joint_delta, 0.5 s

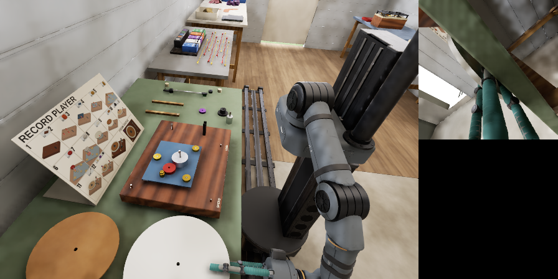R joints -67 -34 106 51 -119 115 -152, 345 531 30, 100 1 0, 0 0 -100, 36. Torso joints 742. Base. Camera 370 729 651, 5 -75 -66, -99 -12 6

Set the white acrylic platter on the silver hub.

R509498496508497494507464
